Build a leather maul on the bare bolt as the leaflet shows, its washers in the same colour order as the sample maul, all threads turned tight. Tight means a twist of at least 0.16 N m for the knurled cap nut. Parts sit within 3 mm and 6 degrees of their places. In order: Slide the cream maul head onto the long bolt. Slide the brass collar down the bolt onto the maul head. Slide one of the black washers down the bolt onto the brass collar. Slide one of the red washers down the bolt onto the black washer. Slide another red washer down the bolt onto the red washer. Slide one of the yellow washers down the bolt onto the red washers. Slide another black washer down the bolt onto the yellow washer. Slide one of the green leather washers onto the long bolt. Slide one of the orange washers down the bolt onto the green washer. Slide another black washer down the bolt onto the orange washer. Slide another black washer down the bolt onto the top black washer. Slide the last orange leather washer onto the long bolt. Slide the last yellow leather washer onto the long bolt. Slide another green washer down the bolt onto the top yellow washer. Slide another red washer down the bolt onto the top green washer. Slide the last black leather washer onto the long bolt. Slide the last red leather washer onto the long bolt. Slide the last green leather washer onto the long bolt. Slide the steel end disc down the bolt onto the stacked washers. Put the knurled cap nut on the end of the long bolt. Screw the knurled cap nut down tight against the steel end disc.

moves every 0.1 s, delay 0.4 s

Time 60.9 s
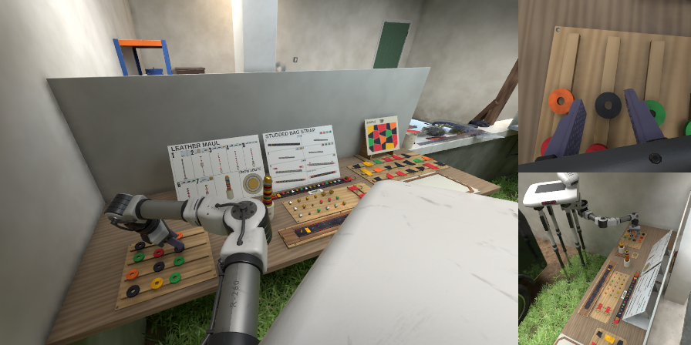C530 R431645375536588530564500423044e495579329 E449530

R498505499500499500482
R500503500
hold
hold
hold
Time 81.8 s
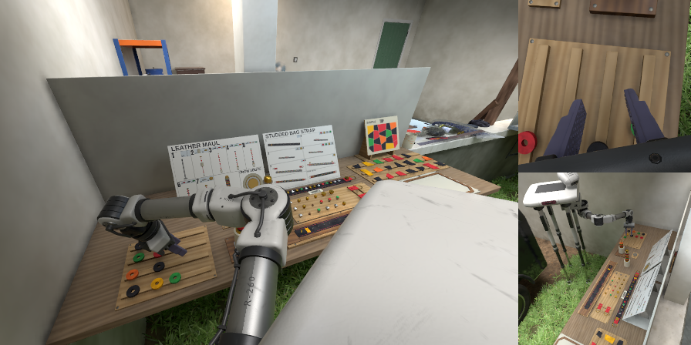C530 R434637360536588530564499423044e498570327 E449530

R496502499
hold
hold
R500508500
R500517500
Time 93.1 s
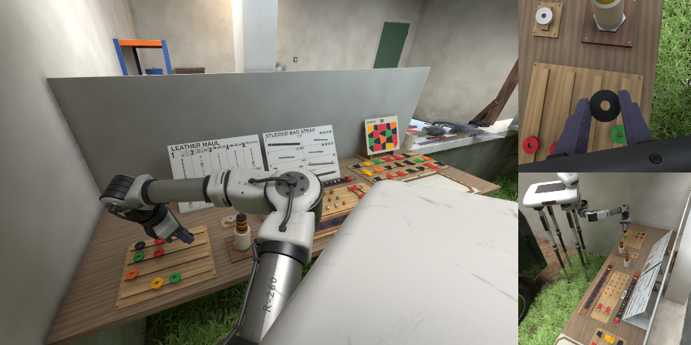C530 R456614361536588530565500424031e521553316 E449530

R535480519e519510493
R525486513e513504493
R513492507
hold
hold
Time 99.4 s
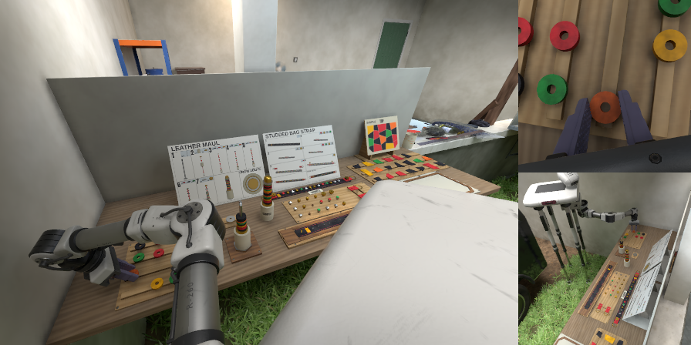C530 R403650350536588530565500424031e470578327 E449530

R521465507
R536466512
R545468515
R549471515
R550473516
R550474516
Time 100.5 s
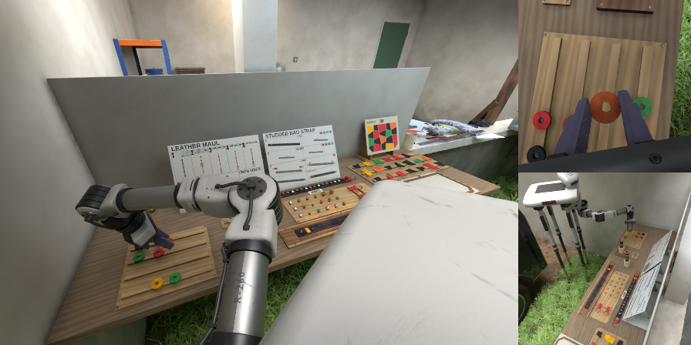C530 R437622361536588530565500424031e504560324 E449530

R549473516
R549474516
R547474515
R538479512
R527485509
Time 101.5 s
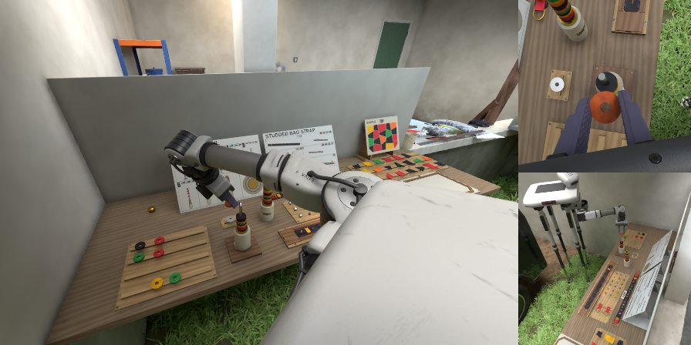C530 R481599375536588530565500424031e535550307 E449530

R507500506
R512501511
R514502512
R511503509
R506506505
R502510501
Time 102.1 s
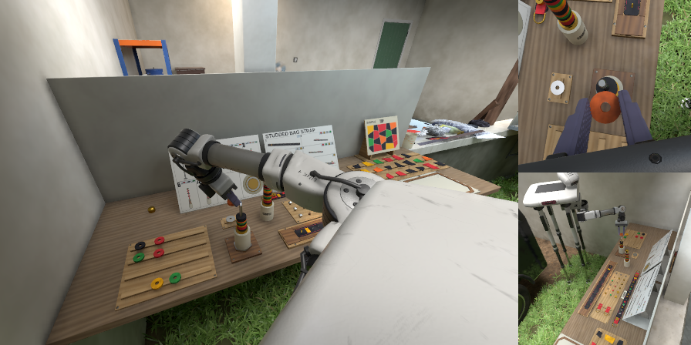C530 R483599376536588530565500424031e536550306 E449530

R500519500
R500527500
R500530500
R500526500
R499517499
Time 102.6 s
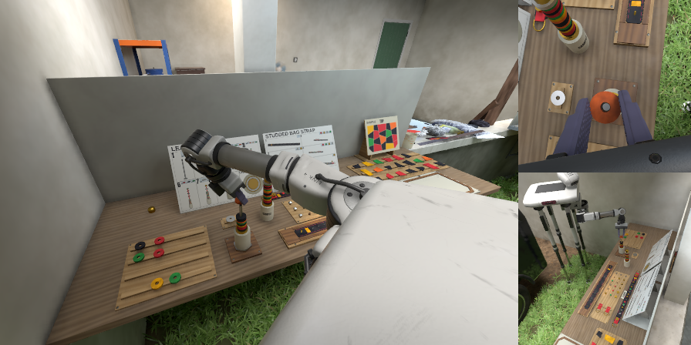C530 R487602380536588530565500424031e537553307 E449530

R500509500500500500513
R500503500
R500502500
hold
hold
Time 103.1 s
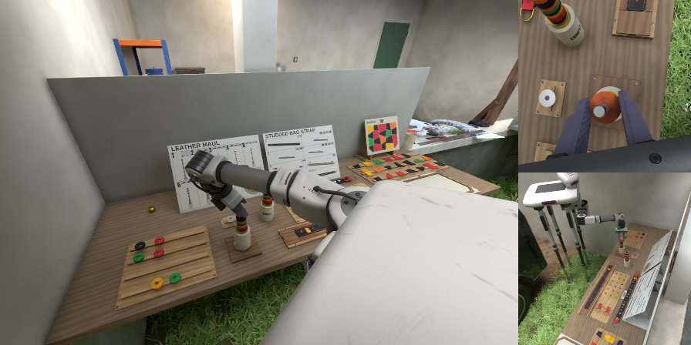C530 R487615380536588530565500424031e538558308 E449530

hold
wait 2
R491497492
R481495484
R469498477
R462505474
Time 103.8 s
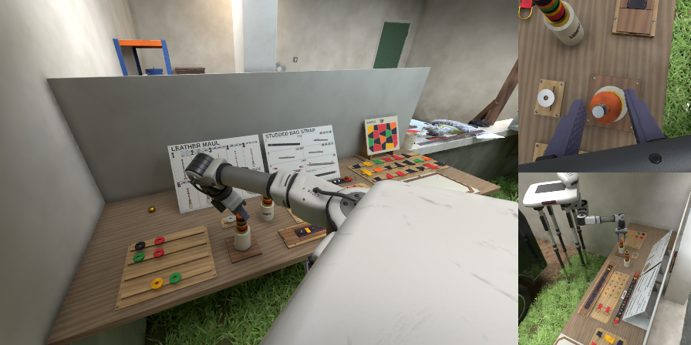C530 R487615380536588530564500424044e538558308 E449530

R458514474
R458520475
R458523476e474514519
R458524476e471515519
R458524476
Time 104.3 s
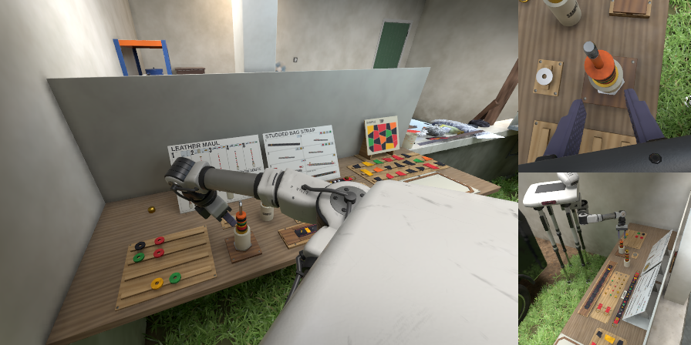C530 R471617368536588530565500424044e531557313 E449530

R458524476
R459524476
R459524477
R459523477
R461522478e459500507
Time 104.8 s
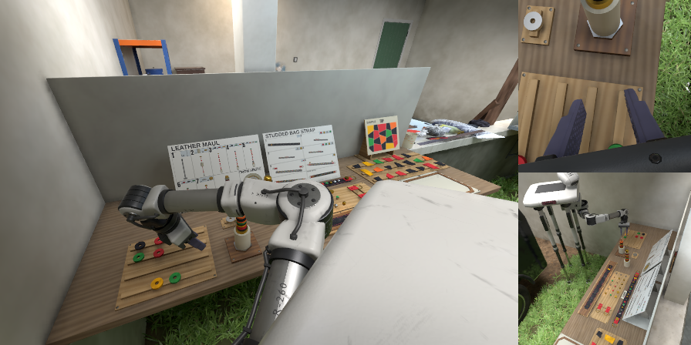C530 R451628357536588530564500423044e515563322 E449530

R469518482e466497504
R478512488e476499502
R489506494e488502501
R496502498e498503501
Re501500500
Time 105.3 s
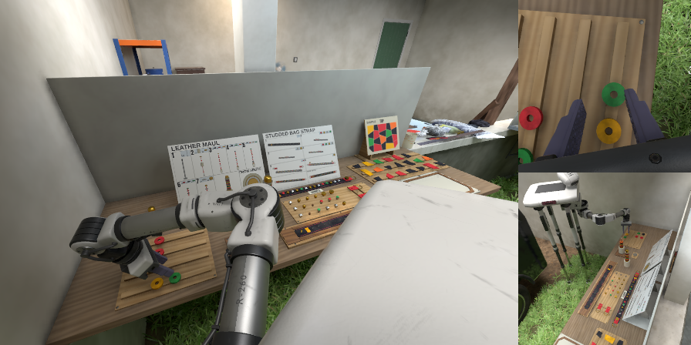C530 R428641344537588530564500424044e495567327 E449530

hold
hold
R500508501
R500516501
R500517500
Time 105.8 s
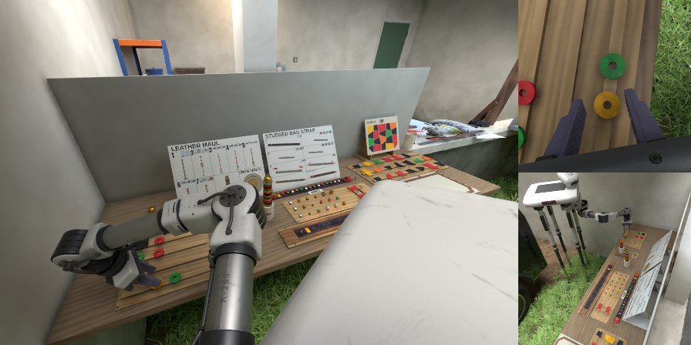C530 R425642342536588530564500424044e491567327 E449530

R500513500
R500508500
R499504499500500501483
R499502500
R501501501
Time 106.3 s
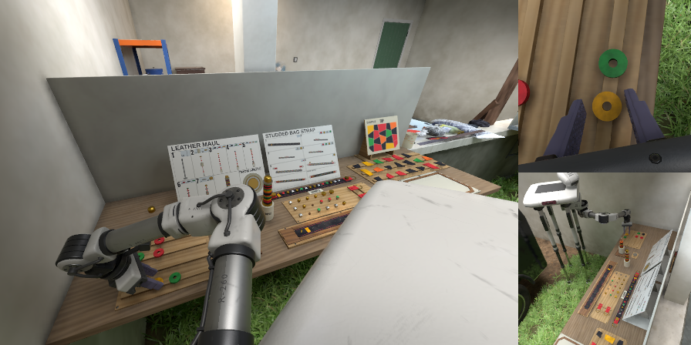C530 R425648343536588530564500424044e490570328 E449530

hold
hold
hold
hold
R500500500500500499495
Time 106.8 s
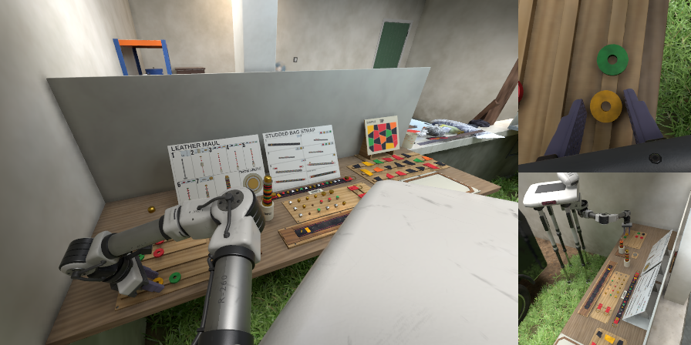C530 R425650343535589530564500424031e491571328 E449530

hold
R500500500500500500500
hold
R501493500
R502481501
R510469506
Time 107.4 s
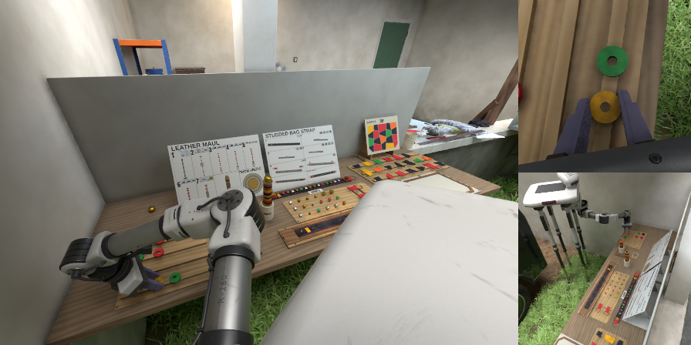C530 R425650343536588530564500424031e490571328 E449530

R523463514
R534463520
R539466522
R541468523e540484486
R541468524
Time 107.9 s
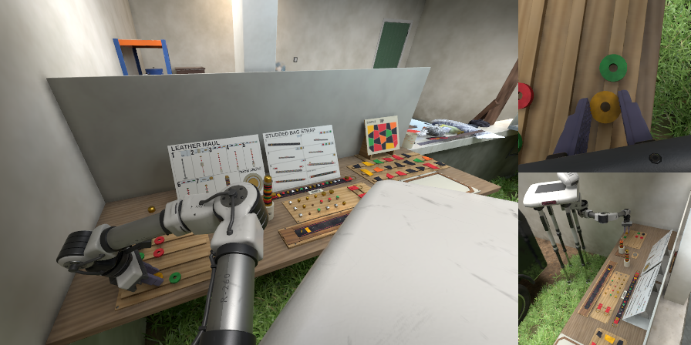C530 R430638345536588530565500424031e497564326 E449530

R541469525
R541469524
R542469524
R541469524e527491483
R541468524e528504487
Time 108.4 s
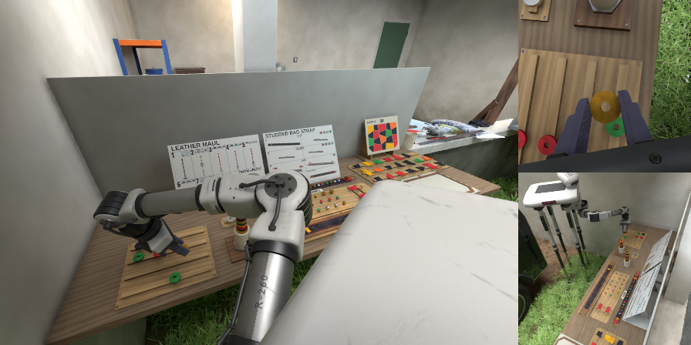C530 R449622356536589530565500424031e517555318 E449530

R540469523e525505488
R536474521e519499488
R528479516
R517487510
R507495504
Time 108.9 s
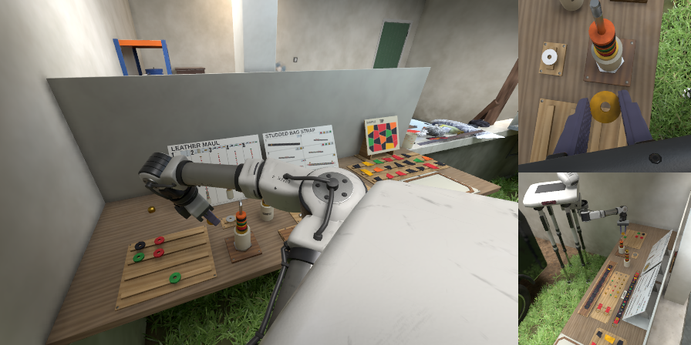C530 R471606369535589530565500424031e532553310 E449530

R501499501
hold
hold
R506501506
R513501511
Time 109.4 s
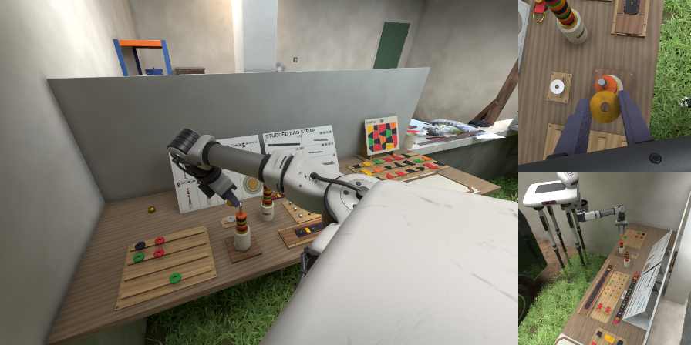C530 R481599375536588530564500424031e535551307 E449530

R514502511
R511503509
R506506505
R502510502
R500517500
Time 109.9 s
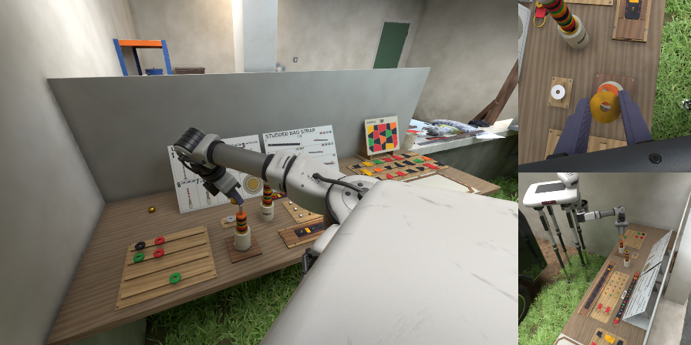C530 R485599378536589530564500424031e537552307 E449530

R500524500
R500526500
R500523500
R499516499
R499508500500500500513
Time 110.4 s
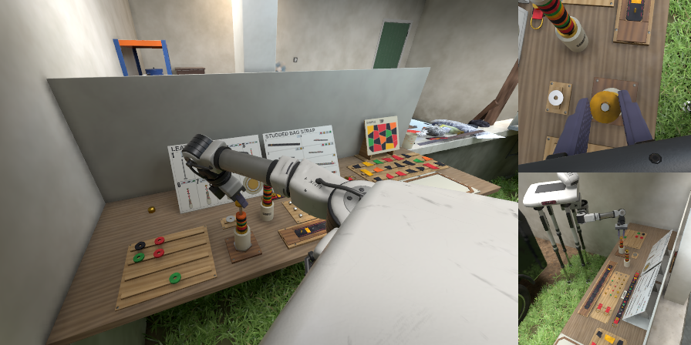C530 R487608380536588530564500423031e538555307 E449530

R500504500
hold
hold
hold
hold
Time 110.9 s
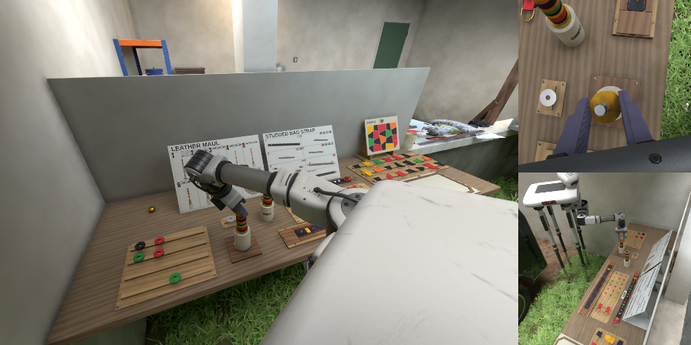C530 R487614380536588530564500423031e538559308 E449530

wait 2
R491497492
R481496484
R470501477
R463509473
R459518473
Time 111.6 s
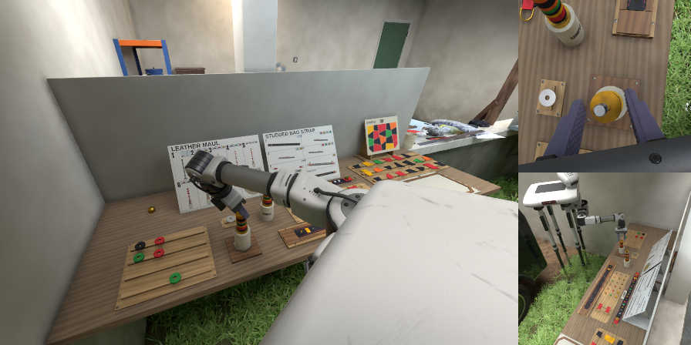C530 R485613378536588530564499423044e538558308 E449530

R460525474
R461529475
R461530476
R462530476
R462530476e471520517
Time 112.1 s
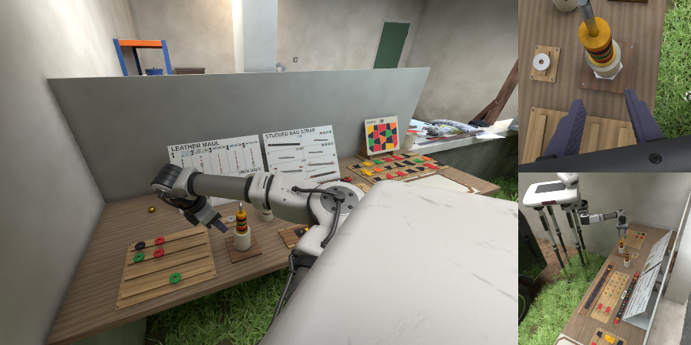C530 R467619365536588530564500423044e529559314 E449530

R462529477
R464528478
R471522482
R480516487
R489508493
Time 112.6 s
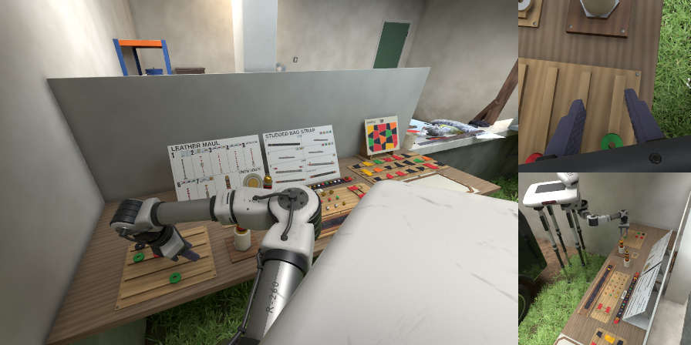C530 R444637351536588530564500423044e514568324 E449530

R496503498
hold
hold
R501508501
R501516501
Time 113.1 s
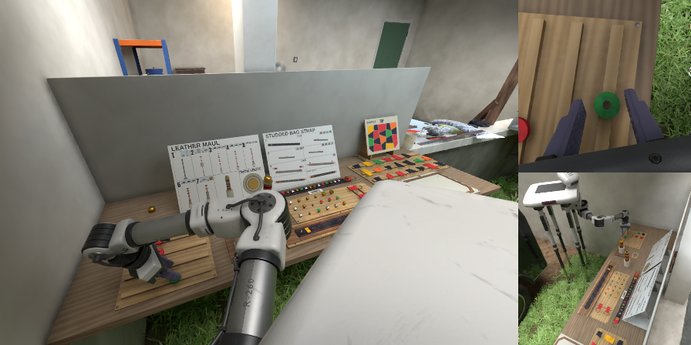C530 R437642347536588530564500423044e504572327 E449530

R500517500
R500513500
R499508499
R499504499500500500482
R500502500
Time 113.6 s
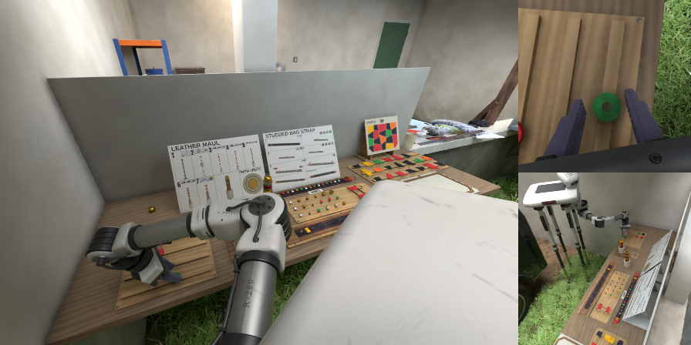C530 R437647347536588530564499423044e504575327 E449530

R501501501
hold
hold
hold
hold
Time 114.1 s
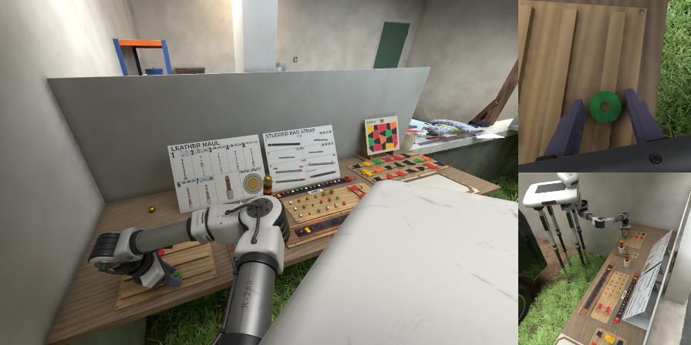C530 R437650347536588530564499423044e504576327 E449530

hold
R502487501
R506472504
R516461510
R527459517500500500500
R534460522
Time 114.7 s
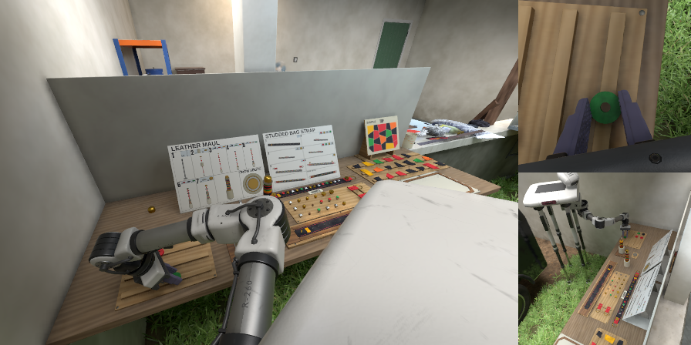C530 R438648347536588530564500423031e504575327 E449530

R537462524
R538462524
R538463524
R538463525
R538463525e524488483
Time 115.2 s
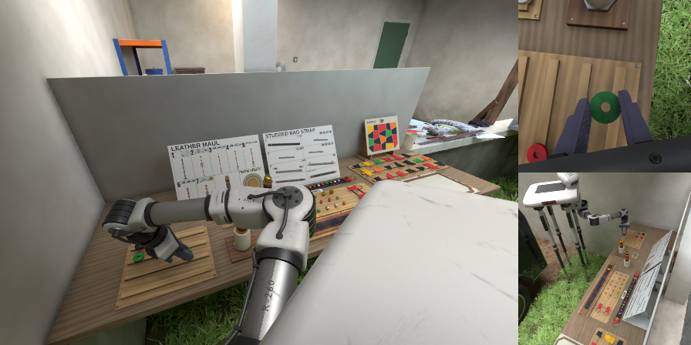C530 R451627356536588530565500424031e518563321 E449530

R538463524
R537465523
R530472519
R521480513
R511489507
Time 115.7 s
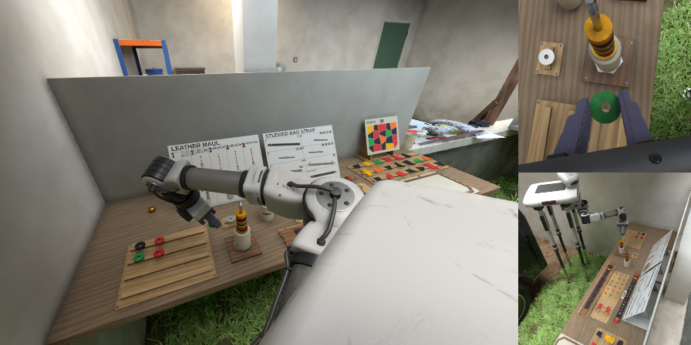C530 R474606370536589530565500424031e532555311 E449530

hold
hold
hold
hold
R506501506
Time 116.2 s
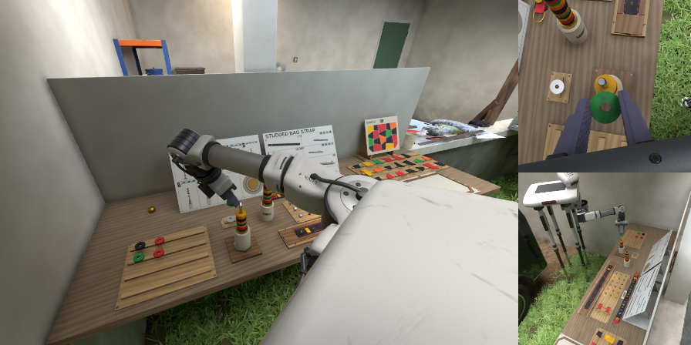C530 R481598375536588530564500424031e536552307 E449530

R513501511
R515502512
R511502509
R506505505
R502510502
R500517500
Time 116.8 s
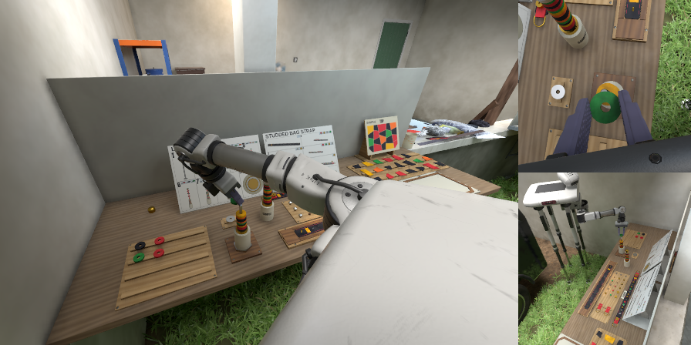C530 R485599378536589530565499424031e537553307 E449530

R500521499
R500522500
R500520500
R499514500
R500508500500500500513
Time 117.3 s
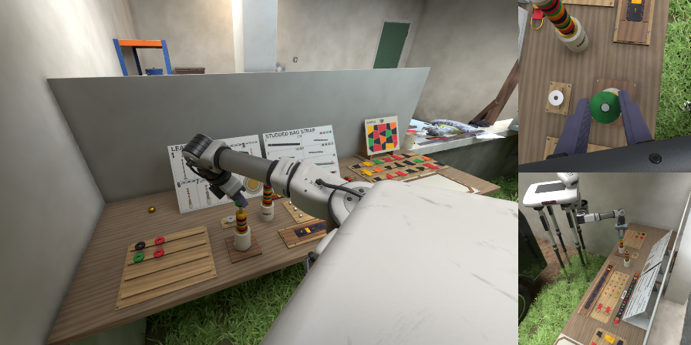C530 R487606379536588530564499424031e538556307 E449530

R500504500
hold
hold
hold
hold
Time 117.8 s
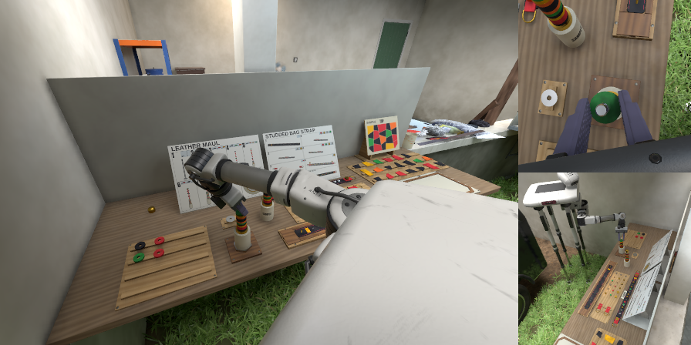C530 R487612380536588530564499424031e538559308 E449530

hold
R491497492
R479495484
R466500482
R457508485
R452517490
R450522494
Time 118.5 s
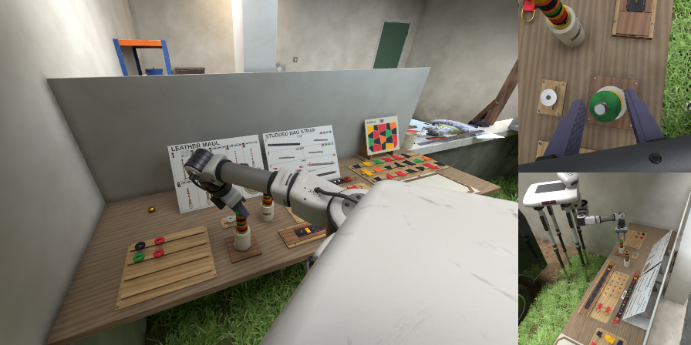C530 R484611377536588530564500424044e537558309 E449530

R451525497
R451525498
R451526498
R451526498
R451526499
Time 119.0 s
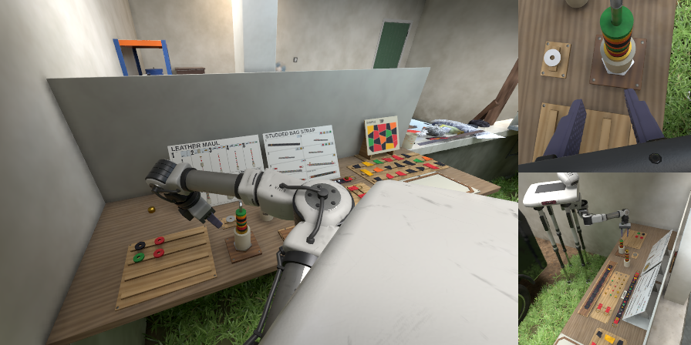C530 R461618372536588530564499423044e520561319 E449530

R451526499
R451526498
R453524498
R463519498
R474513499
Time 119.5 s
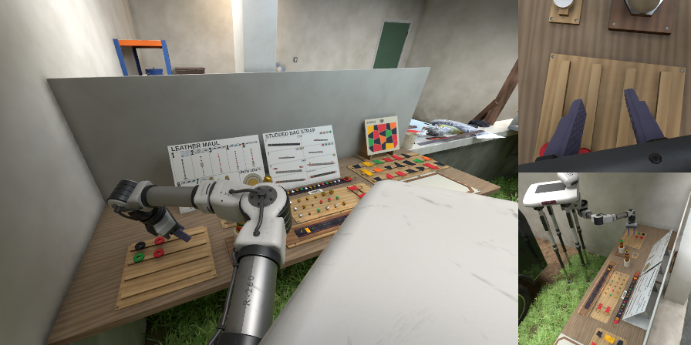C530 R435632371536588529564499423044e497570327 E449530

R487507500
hold
R500500500
hold
R500501500
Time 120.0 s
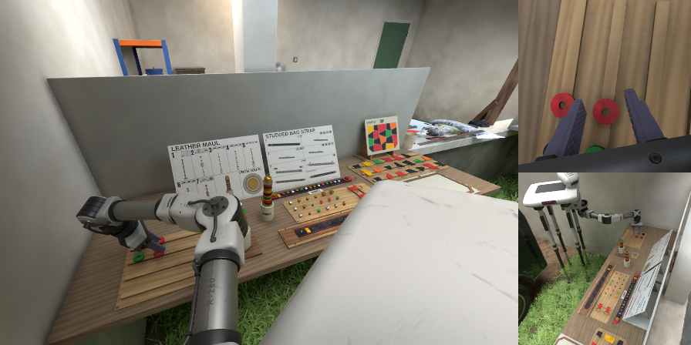C530 R415642370536588529564499423044e480576329 E449530

R500508500
R500515499
R500516499
R500512499
R499508499
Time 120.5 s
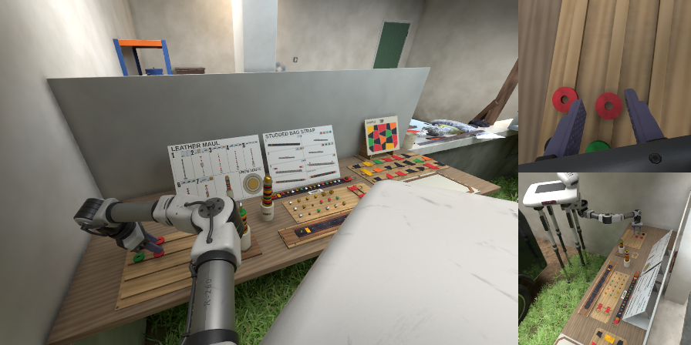C530 R415644370536588530564500423044e480577329 E449530

R499505499501500500482
R500502500
R501501501
hold
hold
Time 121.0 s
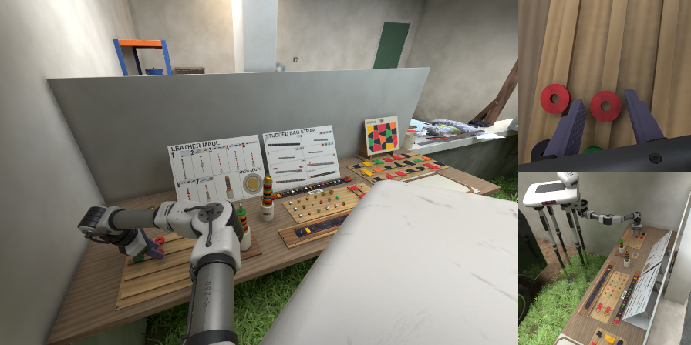C530 R415650369536588530564500423044e479580329 E449530

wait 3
R502487500e505497500
R507474501
R521464502
R534462503
R544464504499500500500
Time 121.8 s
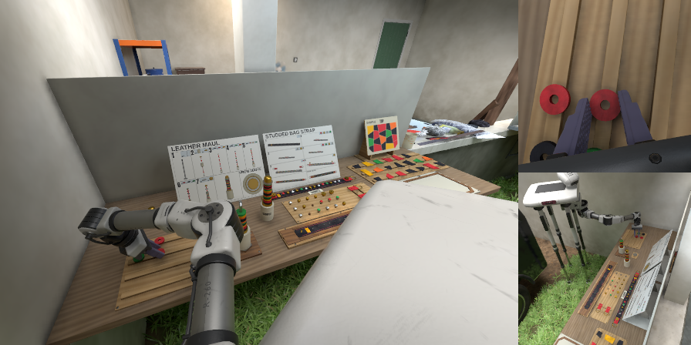C530 R415649370536588530564500423031e480580329 E449530

R548467504
R549469504
R548469503
R548469503
R549469504
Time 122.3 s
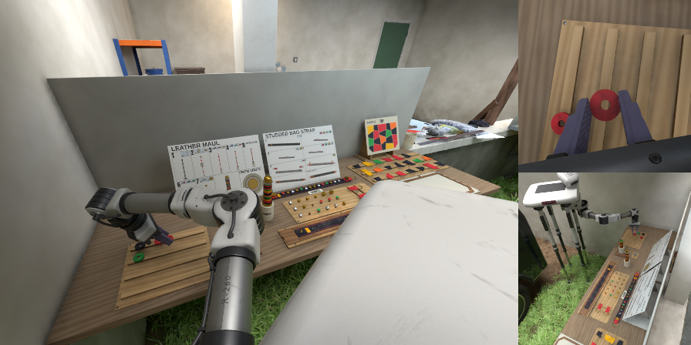C530 R431631371535588530565500424031e498568327 E449530

R549469505
R548469504
R548469504
R546470503
R538476503
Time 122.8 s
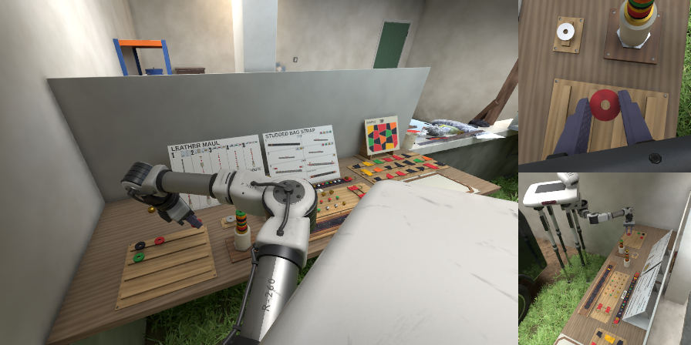C530 R456615373535588530565500424031e521558318 E449530

R527483503
R514492502
hold
hold
hold
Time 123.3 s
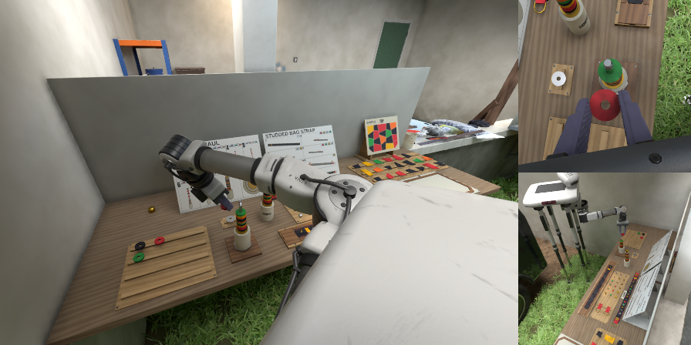C530 R479600375535589530565500424031e535552308 E449530

hold
R506500505
R512500510
R513501510
R510502508
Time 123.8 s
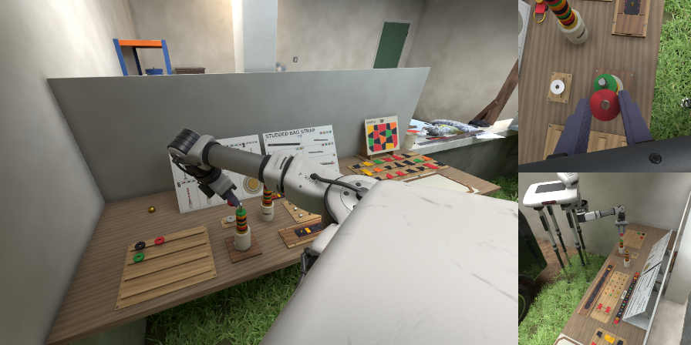C530 R481599375536588530565500424031e536552307 E449530

R506505505
R502509502
R500515500
R500519500
R500519500
